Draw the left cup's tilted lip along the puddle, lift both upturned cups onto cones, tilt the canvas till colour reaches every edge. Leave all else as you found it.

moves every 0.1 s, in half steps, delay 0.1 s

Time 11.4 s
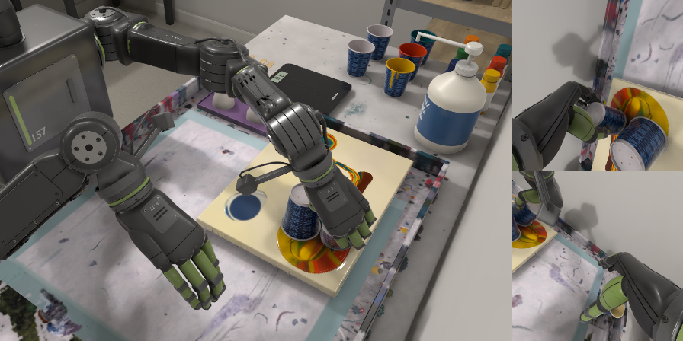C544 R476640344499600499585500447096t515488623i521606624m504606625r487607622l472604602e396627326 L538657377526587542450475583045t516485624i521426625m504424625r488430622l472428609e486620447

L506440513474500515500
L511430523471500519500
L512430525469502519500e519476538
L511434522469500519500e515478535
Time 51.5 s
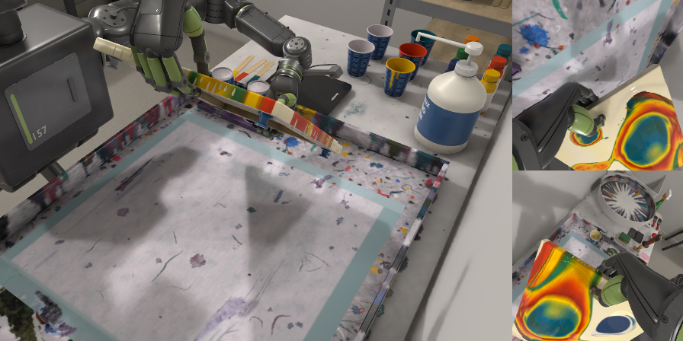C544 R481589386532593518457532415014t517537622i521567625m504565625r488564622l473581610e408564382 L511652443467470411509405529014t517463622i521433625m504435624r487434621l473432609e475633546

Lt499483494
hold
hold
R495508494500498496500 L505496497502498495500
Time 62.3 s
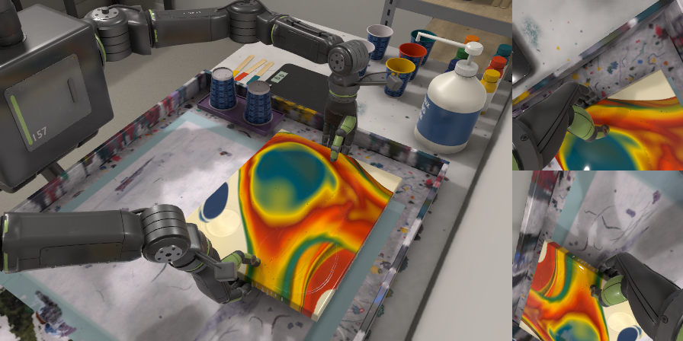C544 R501672366565543562485588454013t517538622i521567625m504564624r487564621l473581610e401608331 L549676444474570434465429439047t515483625i521420625m504423626r487421622l473419609e496628512

Re503502501 L510460520i500503500l499500500e501478497
L506438513
R497496499 L502418508r499499500l500499500
R504496507 L502406508
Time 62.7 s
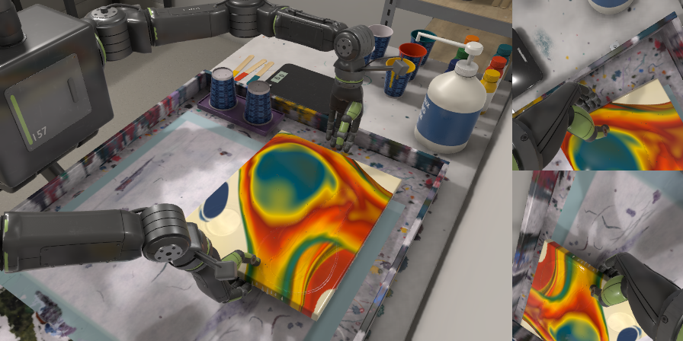C544 R501672367565543562485588454013t517538622i521567625m504564624r487564621l473581610e401609331 L552668448474570434465429439045t515483625i521423625m504423625r488423622l472421609e496625512

R509496518t498518493r501499500 L503404510
R514498529 L503422510
R519498535 L501446506
R521498539 L499472503
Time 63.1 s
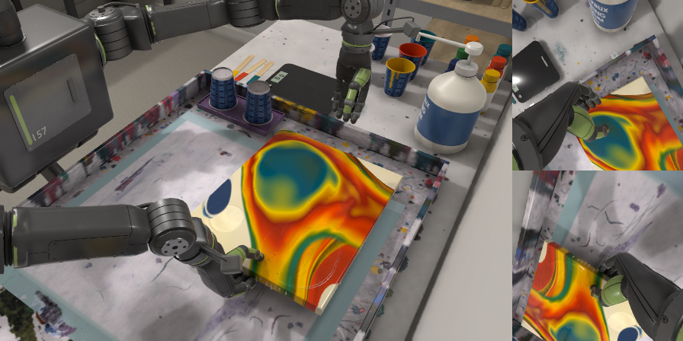C544 R503672370565543562485588454013t517538622i521567625m504564624r488564621l473581610e404608333 L553649451474570434465429438045t515483625i521423625m504423625r487422622l473420609e496617509

R520498537500500500500t499513495i500488497m500493497r500499500e530494525
R517498530t500505498i500496499m500498499
R511496522t500499500i500501500m500501500r500501500l500501500
R505496511497502504500t500497500i500503500m500503500r500503500l500504500
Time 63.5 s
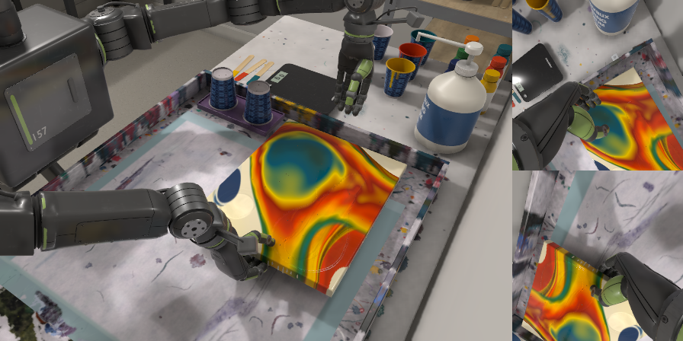C544 R508672378565543562485588455014t516538622i521568626m503565624r488564621l473581610e410608338 L554646451474570434465429438045t515483625i521423625m504423625r487422622l473420609e496616508

R502496504497502508500t500495501i500504500m500505500r500506500l501503500
R500500500495502513500t499483502i500510500m500511500r500513500l500509499
R502502499495502516500t499484502i500510499m501512500r500513500l500503500
R502500499495502516500t499487501i500508499m501510500r500508500l499500500
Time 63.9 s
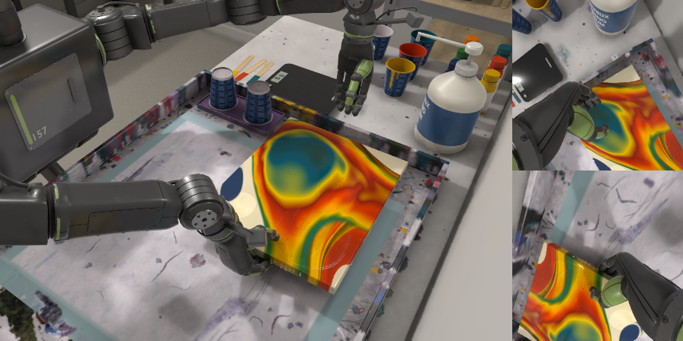C544 R509672379563548560479586453027t516531623i521575626m503572625r488571621l473586609e414607341 L553646451474570434465429438045t515483625i521423625m504423625r487422622l473420609e496616508

R501500502495502516500t500493500m501506500r500502500l500494500
R501502502492502515500m501500500r500499500l499496500
R500502500492502515500i500498500m500496500
R499504498492502515500i500497500r500499500l500496500
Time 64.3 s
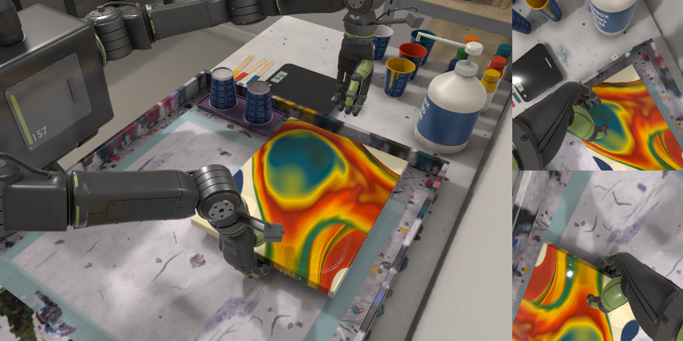C544 R510674379558559557469580449050t515518624i521583625m504582625r488579621l472585609e419607346 L554646451474570434465429438045t515483625i521423625m504423625r487422622l473420609e496616508

R499506498491502513500i500496500r500498500l501496500
R497502499493502508500m500498500l501495500
Rl501495500
hold
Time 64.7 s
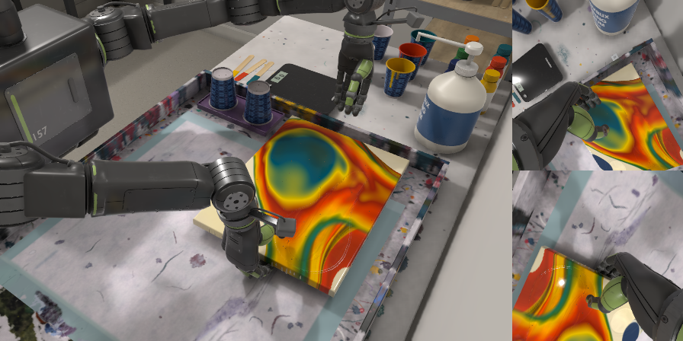C544 R510676379552567552461574445047t515517624i521580625m504578625r488578622l472582609e422607351 L554646451474570434465429438045t515483625i521423625m504423625r487422622l473420609e496616508

Ri500498500r500498500
Ri500498501m499498500l500499500
R498500501498500505500
R496502497495502509500
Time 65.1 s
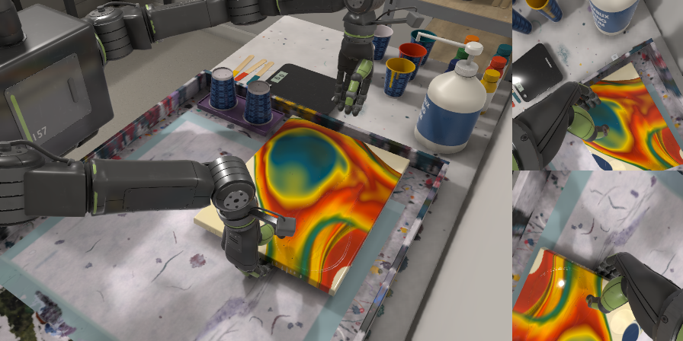C544 R510675378552568552460573444046t515517624i521579625m504577625r488577622l473579609e422607351 L553646451474570434465429439045t515483625i521423625m504423625r487422622l473420609e496616508

R489500487l500501500
R483494475498500501500
R482480473i500499500m501499500
R483464479m501500500
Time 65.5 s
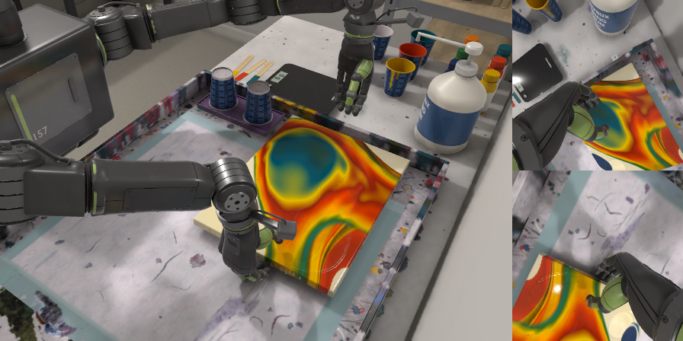C544 R508675375550571550457570443045t515517624i521578626m503576625r488576622l473580609e422606351 L554646451474570434465429439045t515483625i521423625m504423625r487422622l473420609e496616508

R488438488r500501500
R491418491m500501500
R491404491
R490404489e488458512
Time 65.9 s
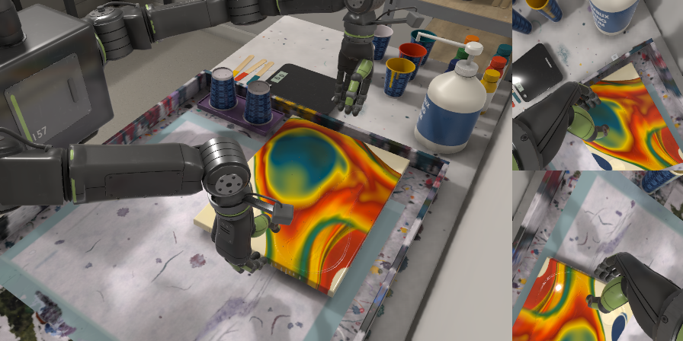C544 R506661372550571550457570443045t515517624i521577626m504576625r488577622l473580609e419600350 L554646451474570434465429439045t515483625i521423625m504423625r487422622l473420609e496616508

R490424489
R492448493
R496472495
hold
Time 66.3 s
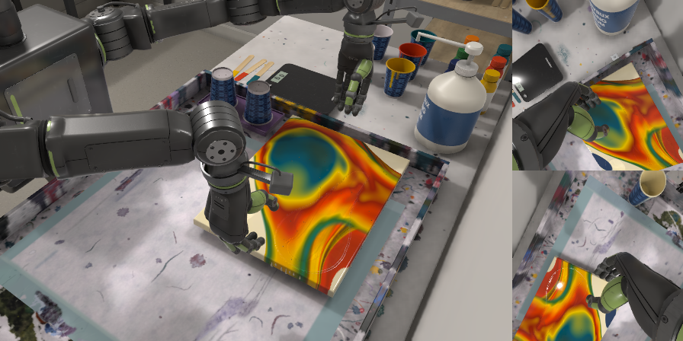C544 R505646370550571550457570443045t515517624i521577626m504577625r488577622l473580609e416593351 L553646451474570434465429439045t515483625i521423625m504423625r487422622l473420609e496616508

hold
hold
hold
hold
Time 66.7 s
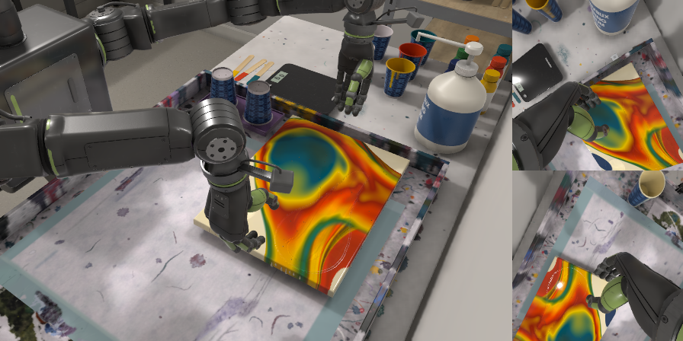C544 R505646370550571550457570443045t515517624i521577626m504577625r488577622l473580609e416593351 L554646451474570434465429439045t515483625i521423625m504423625r487422622l473420609e496616508

hold
hold
hold
hold
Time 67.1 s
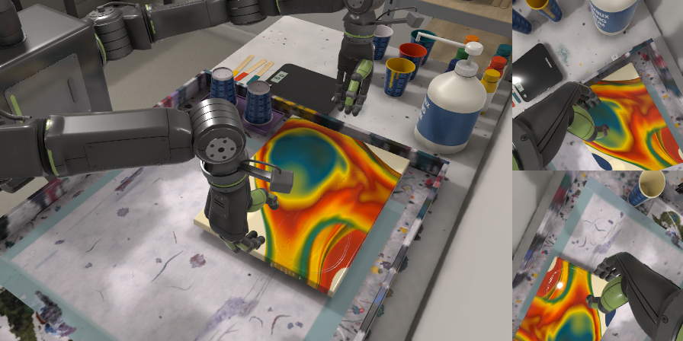C544 R505646370550571550457570443045t515517624i521577626m504577625r488577622l473580609e416593351 L553646451474570434465429439045t515483625i521423625m504423625r487422622l473420609e496616508

done
